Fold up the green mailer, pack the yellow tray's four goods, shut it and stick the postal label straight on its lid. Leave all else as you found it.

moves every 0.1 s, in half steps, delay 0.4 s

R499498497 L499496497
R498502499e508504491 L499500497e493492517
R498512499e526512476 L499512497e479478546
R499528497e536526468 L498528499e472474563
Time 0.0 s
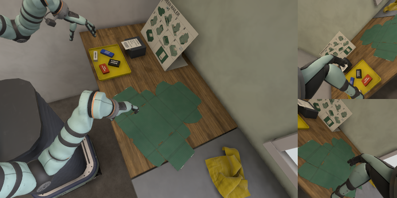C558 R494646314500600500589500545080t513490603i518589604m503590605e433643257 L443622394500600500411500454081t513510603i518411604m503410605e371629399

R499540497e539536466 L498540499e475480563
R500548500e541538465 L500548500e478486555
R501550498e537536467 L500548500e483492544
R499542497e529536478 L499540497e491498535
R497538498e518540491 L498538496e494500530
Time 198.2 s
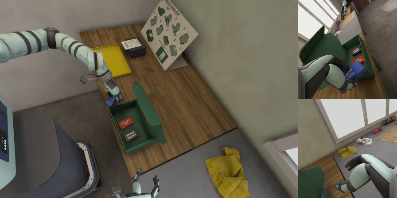C558 R520648259527547584591516462046t513510604i518569606m503569605e451644168 L483666338499600500424499565028t513482604i517442605m504442605e410635397

L537570490498510499500
L528576508
L514560511
L503538507
L498518503
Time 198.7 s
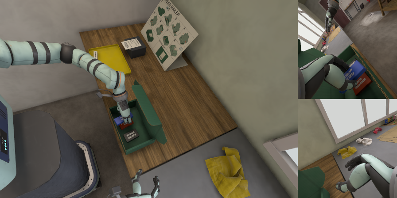C558 R520648258527547584591516463046t513510604i518569606m503569605e451644168 L495675322499600500445500584028t513482604i517442605m504442605e424639384

L496502502501500498500
hold
hold
hold
hold
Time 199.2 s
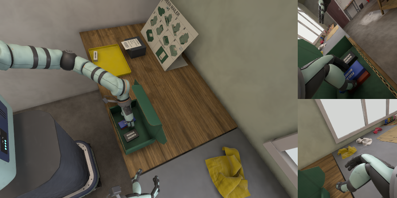C558 R520648258527547584591516463046t513510604i518569606m503569605e451644168 L498687323500600500445500584028t513482604i517442605m504442605e424645379

hold
L496496502
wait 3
Lt500491498i500505499m500503499
Lt500499500i500501500m500501500
Lt500501500i500499500m500499500
Lt500501500i500498500m500498500
Lt500502500i500498500m500497500
Lt500502500i500497500m500497500
Lt500506500i500493500m500493500
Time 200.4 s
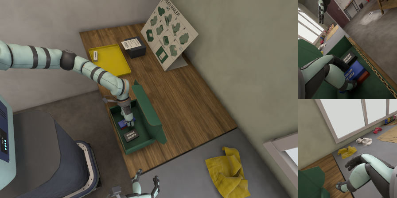C558 R520648258527547584591516463046t513510604i518569606m503569605e451644168 L498687323500600500445500584030t513484605i517441605m504441606e424645379

Lt500504500
hold
hold
hold
hold
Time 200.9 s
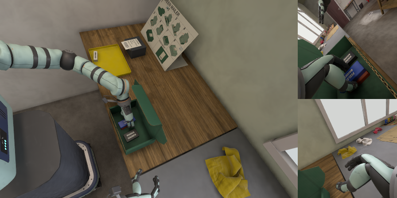C558 R520648258527547584591516463046t513510604i518569606m503569605e451644168 L498687323500600500445500584038t512487605i517437605m504436606e424645379

L496480500
L489450498
L479424496
L463408496500498500500
L448418524501490498500
L437450572503480499500e437478565
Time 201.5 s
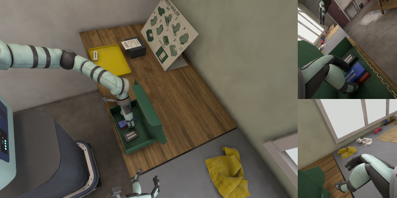C558 R520648259527547584591516463046t513510604i518569606m503569605e451644168 L498684323500600500445500584044t512489605i517433605m504432606e424645380

L433476605503474499500e410486569
L433488616503470499500e398482567
L438494619504468500500
L443496620504468500500
L446498622504466500500
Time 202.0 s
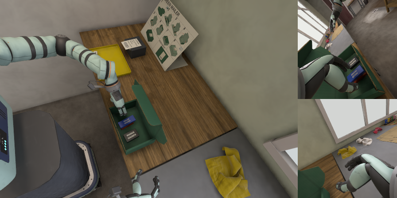C558 R520648258526547584591516463046t513510604i518569606m503569605e451644168 L484666336502600502434500576044t512489605i517433605m504432606e411635396

L448500623506466499500
L448500623506466499500e402462518
L447500620506464499500e409460510
L447500620507464500500e417456505
L449500621507464500500e429450501
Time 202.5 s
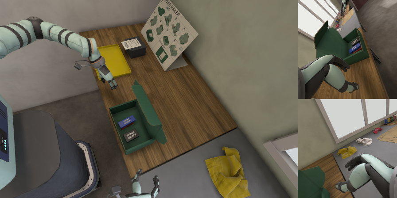C558 R520648259526547584591516463046t513510604i518569606m503569605e451644168 L468665370502600506414498551044t512489605i517433605m504432606e382626409

L451498622506464499500e438448497
L449498621507466497500
L449500621508466498500
L450500620507464500500
L452508613506466499500
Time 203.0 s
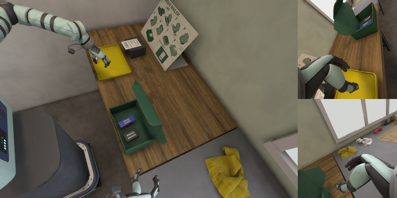C558 R520648259526547584591516463046t513510604i518569606m503569605e451644168 L454666404500599511402498519044t512489605i517433605m504432606e360613410

L456522602506470499500
L468544574506478499500
L484568537503488499500
L494562510
L499530497
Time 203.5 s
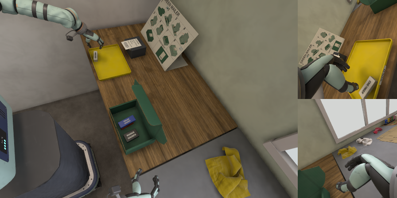C558 R520648259527547584591516463046t513510604i518569606m503569605e451644168 L441668436498599516401500488044t512489605i517433605m504432606e351605408

hold
hold
hold
hold
hold
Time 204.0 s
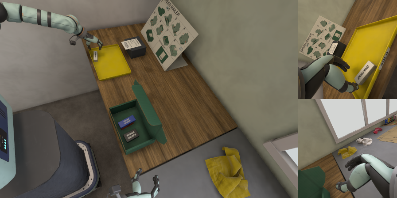C558 R520648259527547584591516463046t513510604i518569606m503569605e451644168 L439680441497599517401500483044t512489605i517433605m504432606e352614408

hold
L499496497
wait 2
L502514485t500496500i500503500m500503500
L504530474500502500500t500494500m500502500
L503532480t501484498i500509499m500505499
L499530490t500498500i500501500m500501500
L498528496i501500500m500502500
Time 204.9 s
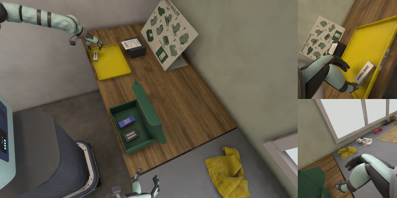C558 R520648259527547584591516463046t513510604i518569606m503569605e451644168 L440680440497599517401500483044t512489605i517433605m504432606e352615408

L498526499i500498500
L501514498t500503500
hold
hold
Lt500497500i500502501m500503500
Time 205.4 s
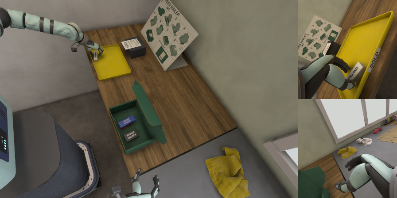C558 R520648259527547584591516463046t513510604i518569606m503569605e451644168 L440690437497599517401500484034t513483604i518437605m504436605e353622407

Lt500495500i500504501m500505500
Li500504500m500505500
Lt500496500i500506500m500505500
Lt500496500i500506500m500505500
L498498499t500496500i500506500m500505500
Lt500496500i500506500m500505500
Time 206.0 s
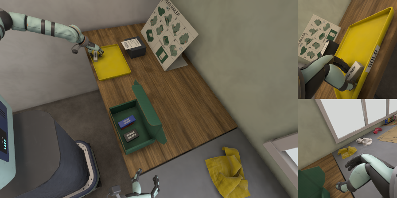C558 R520648259527547584591516463046t513510604i518569606m503569605e451644168 L440691437497599517401500484029t513481604i517439606m504440605e353622407

Lt500501500i500507500m500500499
Lt500496499i500504499m500502499
Lt501488497i500506497m500503498
Lt502481494i500509496m500505498
Lm500505498
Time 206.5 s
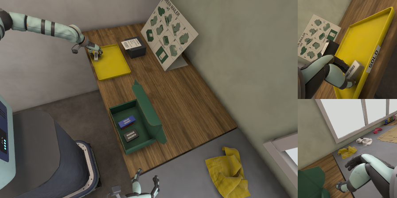C558 R520648259527547584591516463046t513510604i518569606m503569605e451644168 L441691437497599517401500484020t513478605i517446606m504446606e353622407

L498492499i500510497m500506498
L498464499t501484495
L499432497
L503402488500504500500i499511496
L509388470500508500500
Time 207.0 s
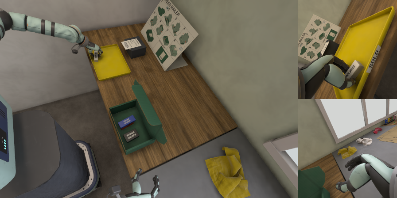C558 R520648259527547584591516463046t513510604i518569606m503569605e451644168 L440691437497599517401500484017t513477604i518447605m504446605e353622407

L525414433500518500500
L541452399500530500500e510498504
L548478384500536500500
L548492379498536499500
L550496376498536499500
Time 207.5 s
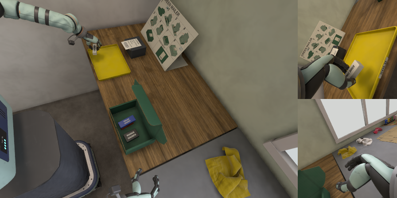C558 R520648259527547584591516463046t513510604i518569606m503569605e451644168 L441672434498598517401500487017t513477604i518447605m504446605e351607408

L549496375498538499500
L550494373498538499500
L551494374498536499500
L550496376498536499500
L550496376498538499500
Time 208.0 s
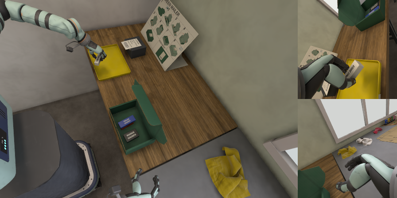C558 R520648259527547584591516462046t513510604i518569606m503569605e451644168 L456666400503598518402500521017t513477604i517447605m504446605e361616410

L549496378500538500500
L548496379500536500500e604544468
L548496384498530499500e601540458
L546498390498526499500e597532454
L545500396498522499500
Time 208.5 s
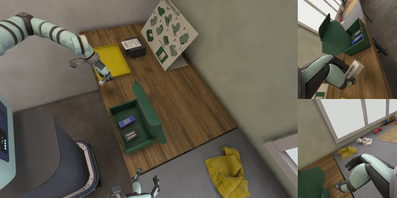C558 R520648259527547584591516462046t513510604i518569606m503569605e451644168 L470666366509598515416500554017t513477604i517447605m504446605e386629407

L546500402498518499500
L549500405498514499500
L547500404498514499500
L547502404499514497500
L548506410499514497500
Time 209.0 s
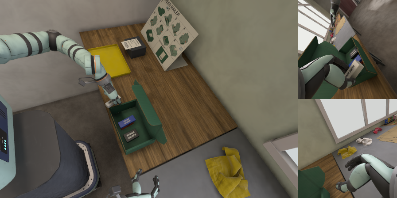C558 R520648259527547584591516462046t513510604i518569606m503569605e451644168 L484666335512599512432499574017t513477604i517447605m504446605e413637394

L545526434498510499500
L542550462498506499500e520530444
L536568491499504497500
L529572511
L515558514
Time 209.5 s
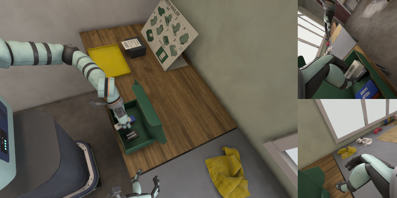C558 R520648258527547584591516462046t513510604i518569606m503569605e451644168 L498668309514598510443499582017t513477604i517447605m504446605e432638376

L502538508
L498518503
hold
hold
hold
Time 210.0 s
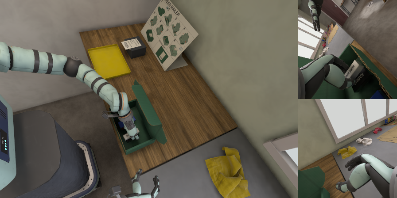C558 R520648259527547584591516463046t513510604i518569606m503569605e451644168 L506685307514598510446500584017t513477604i517447605m504446605e431646369

hold
L497498505
hold
hold
hold
Rt500502500 Lt500492498i500505499m500503499
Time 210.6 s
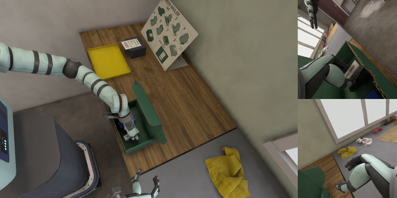C558 R520648258527547584591516463046t513510604i518569606m503569605e451644168 L506687307515598510445500584017t513477604i517447605m504446605e431646369

Rt500510499i500494499m500497499 Lt500501500i500501500m500501500
Rt500503500i500498500m500498500 Li500499500m500499500
Rt500507500i500496500m500497500 Lt500501500i500498500m500498500
Rt501516497i500489498m500493499 Lt500501500i500497500m500497500
Rt500501500i500498500m500499500 Lt500502500i500496500m500497500
Rt500494500i500503500 Lt500508500i500489500m500491500
Rm500502501 Lt500507500i500488500
Rt500494501 Lt500505500i500488500
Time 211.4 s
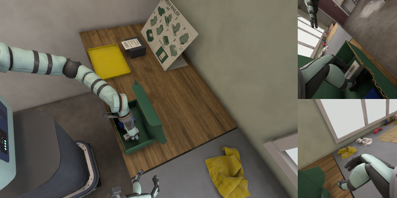C558 R520648259527547584591516463038t513515604i518565605m503567605e451644168 L505687308515598510445500584021t513479604i517446605m504445605e431646369

Li500496500
Li500501500
Li500503500
L494480501
L489450498
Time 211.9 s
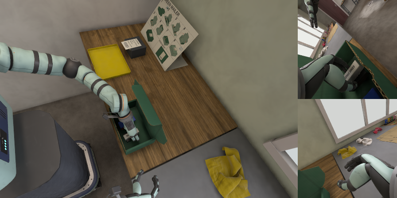C558 R520648258527547584591516463038t513514604i518565605m503565605e451644168 L506687308515598510445500584040t512486604i518432605m503436605e431646369

L480424497497496501500
L466408498493492500500
L462420512486482501500
L467450531476468504500
L473472547469460504500
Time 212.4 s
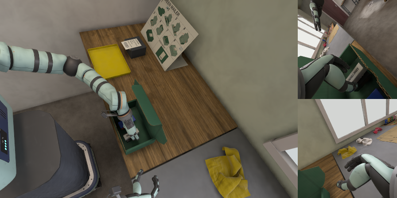C558 R520648259526547584591516463039t513513605i518565605m503565605e451644168 L503677307515599509444501583039t512487604i517435605m503435605e432643372

L476482554467458503500
L479486553468458502500
L478488552468458502500e435536521
L478486552468458502500
L479486553468458502500
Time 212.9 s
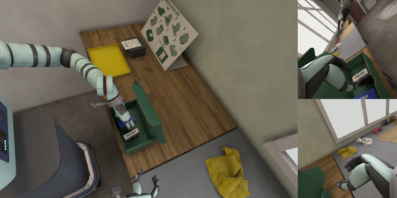C558 R520648259526547584591516463039t513513605i518565605m503565605e451644168 L495665315513599490422516561039t512487604i517435605m503435605e421644383

L480484551468458502500
L483482551470458503500
L485482552470458503500
L486480550468458502500
L487476551468458502500
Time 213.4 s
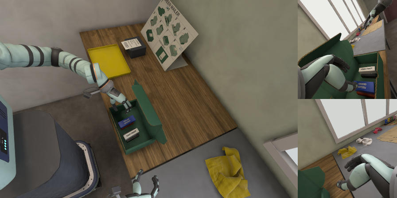C558 R520648259526547584591516463039t513513605i518565605m503565605e451644168 L490661329520592467405527518039t512487604i517435605m503435605e403653388

L490474550470458503500
R514484523497492501500 L493472550470458503500
R545462560490476501500 L496468549468458502500
R563456581487470502500 L497468550468458502500
R561466584489474503500 L499468551468458502500
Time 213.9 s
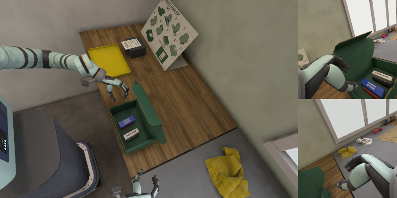C558 R520648259526547584591516463039t513513605i518565605m503565605e451644168 L488655343534580451407522471039t512487604i517435605m503435605e391658388

R549486577493482500500 L497466550468456502500
R534508568 L494464548470458503500
R516514550500496500500 L501466545470458503500
R504508524 L513474541468458502500
L532490524476466501500
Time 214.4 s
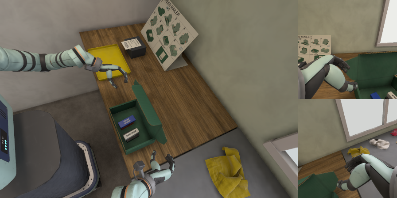C558 R534642278508554584597515482039t513513605i518565605m503565605e476636181 L488646357554565447427505432039t512487604i517435605m503435605e389662384

L551512501488482500500
L547518489497494501500
L523508493
hold
hold
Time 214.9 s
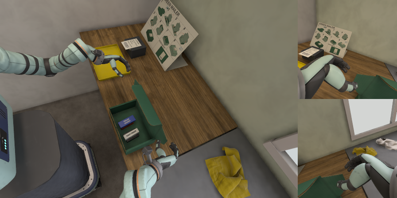C558 R536644285506554584597515483039t513513605i518565605m503565605e480639188 L495642365569554452452485414039t512487604i517435605m503435605e397663379

hold
hold
hold
R500496500 L498498499
R500496500
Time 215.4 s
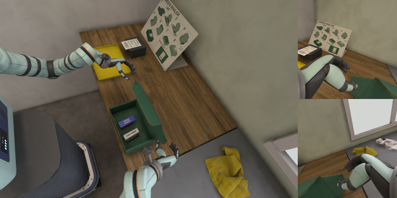C558 R536644285506554584597515483039t513513605i518565605m503565605e480639188 L498644364569555453452486413039t512487604i517435605m503435605e400664377

hold
hold
R498508515 L511506490
R500518531 L524518480
R503522537 L530522478
R501520536 L528520482
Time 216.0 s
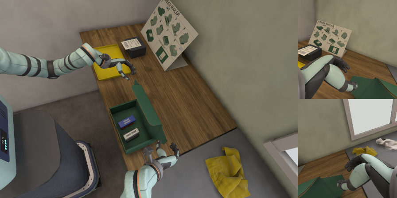C558 R536644285506554584597515483039t513513605i518565605m503565605e480639188 L498644364569555453452486413039t512487604i517435605m503435605e400664377

R498510522 L515510488
hold
L497496498
hold
Rt500504500i500498500m500497500 Lt500497500i500502500m500503500
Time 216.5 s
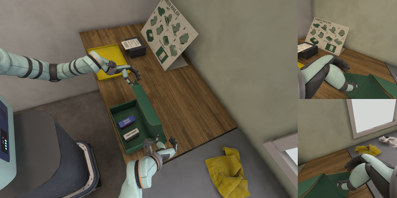C558 R537649293506554584597515483039t513513605i518565605m503565605e481644195 L505649360569555453452485413039t512487604i517435605m503435605e403665374

Rt500506500i500496500m500495500 Lt500495500i500505500m500505500
Rt500506500i500496500m500495500
Rt500505500i500496500m500494500 Lt500496500i500504500m500505500
Rt500505500i500496500m500494500 Lt500496500i500504500m500505500
Rt500505500i500496500m500494500 Lt500496500i500504500m500505500
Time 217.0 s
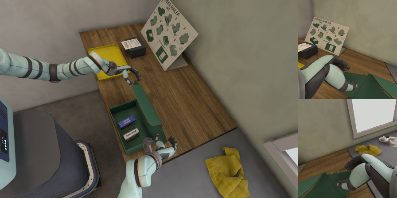C558 R537649293506554584597515483034t513516605i518563605m503562606e481645196 L505649359569555453452486413035t513485604i517437605m503438605e403665373

Rt499505500i500496500m500494500 Lt500496500i500504500m500505500
Rt499504500i500496501m500494500 Lt500496500i500504500m500505500
Rt500505500i500496501m500494500 Lt500496500i500504500m500505500
Rt500505500i500495500m500494500 Lt500496500i500504500m500505500
Rt500505500i500493500m500494500 Lt500496500i500504500m500505500
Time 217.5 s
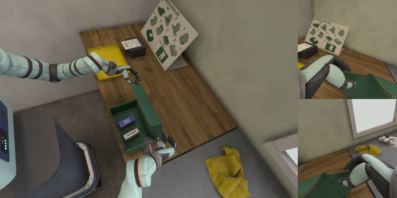C558 R537649293506554584597515483018t513524605i518557605m503554606e481645196 L505649359569555453452486413022t513479604i517443605m504445605e403665373

Rt500500499i500493499m500499499 Lt500495500i500504500m500505500
Ri500493500 Lt500495500i500504500m500505500
Ri500493500 Lt500500499i500505500m500500499
Rt500501500i500496500m500498500 Lt500500499i500505500
Rt501507499i500497498m501497499 Li500505500
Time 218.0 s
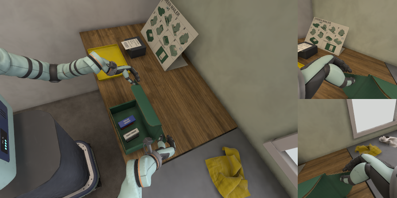C558 R537649293506554584597515483008t512528605i518549606m503548607e481645196 L505649359569555453452486413010t513473605i517449605m504452606e403665373

Rt501512497i500496497m501495498 Li500504500
Rt502514495i500495496m501494497 Lt501494499i500502499m500502500
Rm500494497 Lt501490497i500504497m500504499
Ri499495498m500493497 Lt501487496i500506497m500505498
R494496499500504500500 L494498499500498500500m500505497
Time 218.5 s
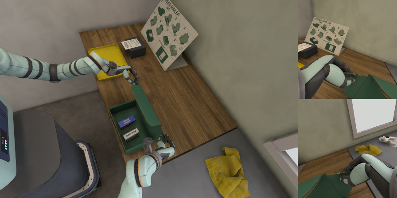C558 R537649293506554584597515483004t512529604i518542605m503548606e481645196 L505649359569555453452486413007t513473604i517455606m503452605e403665373

R477496495500516500500t502511497 L482498487500484500500m500506497
R458498493500530500500 L467498473500470500500
R450498497500536500500 L465498465500464500500
R449500506500538500500e474562561 L472500457498462499500m501507497e511522429
R447504517500536500500t503508497i500494497m500491496e460576584 L480502452498464499500e514516431
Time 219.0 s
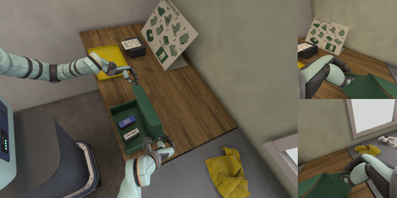C558 R536649293508554583597515481001t512531603i517542604m504547605e481645196 L505649359570555454454486412001t513470603i518459604m503453605e403665373

R448506524503532499500e449578595 L485506448499468497500t503496499i499507496m501509496e513514426
R449512525507530497500t503506498i499491496e435570582 L485512448498470492500e500516434
R451520519511526493500t502508497m500495498e428558559 L483518452497476486500i498509496m500505498e486514454
R454526507513516494500i499494498m500497499e430544523 L477526460497484486500t501492498i498508497m500502499e470516479
R458530500513506494500e436532494 L472532469498492487500i499507498m500501500
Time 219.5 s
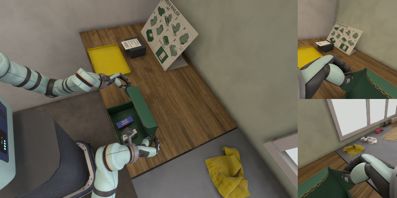C558 R523650293538553576584514448000t513533603i518544604m503545605e470663212 L497650349583553482488486402000t513467602i518456605m504454604e405673351

R463534496510502495500e441522478 L471534478499498490500
R467538492508498495500e442516469 L473538483499502490500
R470542491508496495500e445512464 L474542484498504492500
R473544490507496497500e447510465 L475544487498506492500
R476544493507496497500e449506469 L479544489498506492500
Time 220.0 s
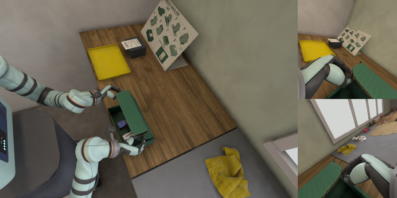C558 R512656293552542574576515437001t513531604i517545605m503545605e452675217 L490656340590543494501485401002t513469604i518455605m504455604e396677346

R480546495507494497500e451502472 L482546491499504494500e457504509
R484548495506494499500e454502476 L486548492499504494500e456506494
R486546496506496499500t501511497i500491497e459502482 L490546494499506494500i499510496e461506495
R491528499503496499500i500490496e476500490 L493528496
R494510501 L498510496
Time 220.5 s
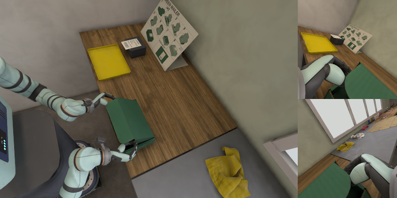C558 R506668290552535578579516440001t513531604i517545605m503545605e437677208 L483668337593535492497484401002t512469604i518455605m504455605e384678352

Rt502512496i499492497
hold
R498504503t502509497i499494498m500498499 L501502498t501492497i499507497
R498494503t500503499i500498499m500499500 L499492497t500497499i500502499m500501500
R498482503t500499500i500501500m500501500e492504509 L499480497499500502500t500501500i500499500m500499500
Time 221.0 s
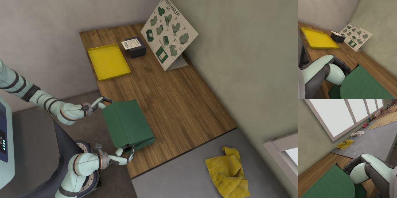C558 R505673289552532579580516442002t512530604i519544605m503545605e432677205 L482674337594532490495484401002t513470604i518455605m504455604e378679351

R498480503t500499500m500501500e489506514 L499478497t500501500i500499500m500498500
R498486503500498500500t500498500i500501500m500502500e489504514 L499484497t500502500i500499500m500498500
R498490503t500497500i500502500m500503500e488504512 L500490500t500503500i500499500m500497500
R498492503t500494500i500507500m500508500e487504513 L500492500t500506500i500494499m500493500
R499494502t500490500i500514499m500513500e487504513 L500494500t500511500i500486499m500488500
R497494501t500488500i499519498m500516500e488502509 L497494501t500512500i500481498m500489500
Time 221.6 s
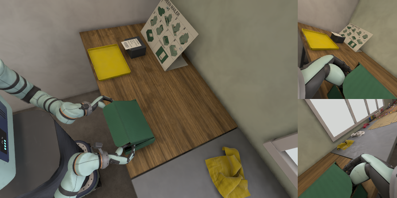C558 R505671290551533580580516442005t512529604i519547606m503546605e430678207 L482671337594533490495484401006t513471604i518452606m504453605e379679349

R489496491t500492500i499514499m500513500e484500495 L487494499t500508500i499487499m500488500
R479496480i499505500m500506500 L473496498i499496500m500493500e471504489
R475496475i500499501m500501500 L464498497e460504480
R479496473t501499500i500497501 L465496500i500502501e462502486
R496496465 L470496519m500500501e459500491
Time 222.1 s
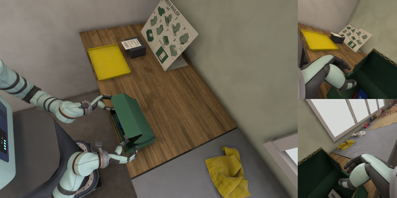C558 R504669289550533580580517443035t512516605i518566604m503563605e426679210 L481669337594533490495484401034t512484604i518434604m504439605e378679349

R514496455 L473494540e453498492
R521494450 L473494547i500501500e451496491
R519492453 L474494545e455496489
R511494471 L482494529e473498490
R502496489
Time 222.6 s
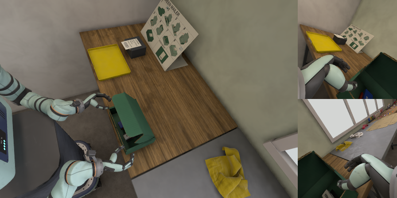C558 R502669280550533580580516443037t513515604i518564605m503565605e422676200 L472669341594533490495484401037t512485604i518435605m504435605e367680346

hold
hold
hold
hold
R514458499489480498500 L497496517521506508500t500495500i500505500m500506499e495498509
